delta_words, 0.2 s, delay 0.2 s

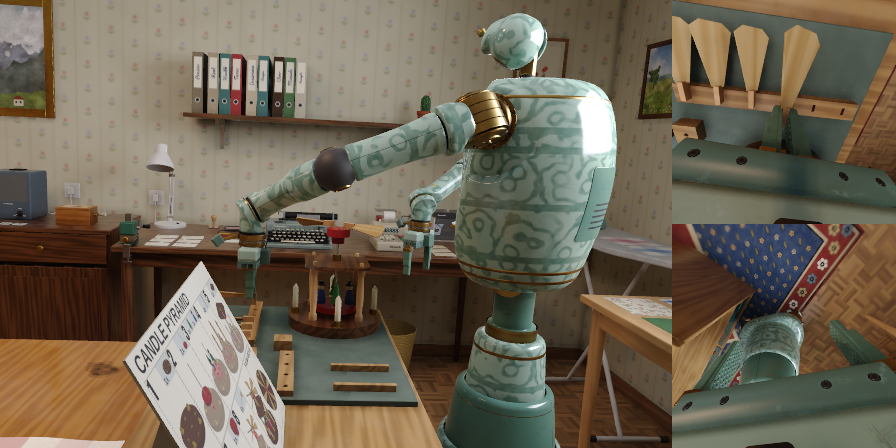R 277 398 1726, -1 100 0, 62 1 78, 110. L -194 394 1347, 0 100 0, 4 0 100, 7. Base. Camera 483, 1 15 99, 100 -5 0

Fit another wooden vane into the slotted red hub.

R right 0 tipaway 0 L right 1 up 98 cw 30 close 7 B500500500
